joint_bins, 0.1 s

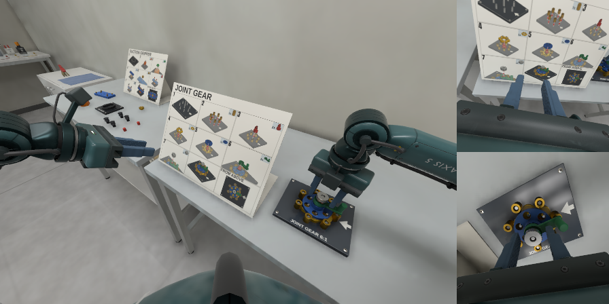R joints 71 62 -68 123 -95 99 106, 377 -249 926, 1 -1 -100, -73 -68 -1, 44. L joints 23 69 -8 135 -100 61 8, 430 208 1044, 61 -55 -57, -67 -74 0, 32. Torso joints 357. Base. Camera 114 0 1295, 77 0 -64, 1 -100 0

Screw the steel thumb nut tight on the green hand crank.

130 128 130 128 131 131 128 103 128 128 128 128 128 128 128 74 128 128 128 128
